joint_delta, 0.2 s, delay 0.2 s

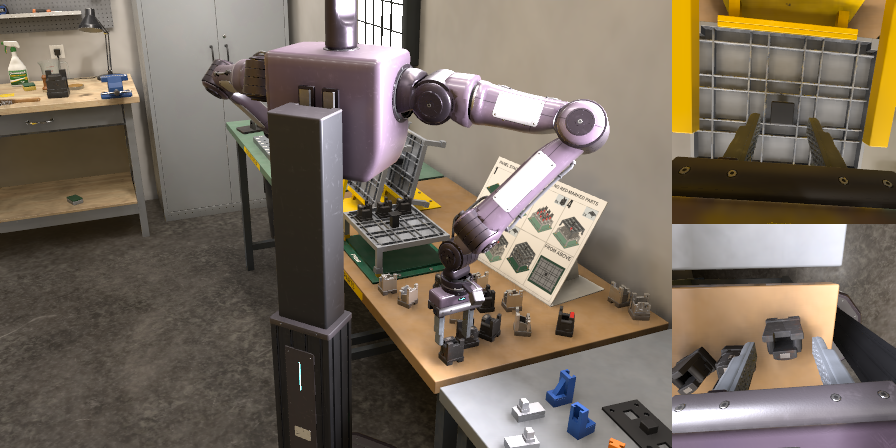R joints 6 88 -123 126 33 -33 18, -34 -324 67, 0 0 -100, -80 60 0, 60. L joints 74 61 -119 77 13 20 80, 628 303 185, 66 -57 -49, 65 76 0, 50. Torso joints 923. Base. Camera -1256 -723 906, 79 45 -41, 49 -87 -2

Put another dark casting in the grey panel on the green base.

R504429520425469489556500 B500500500
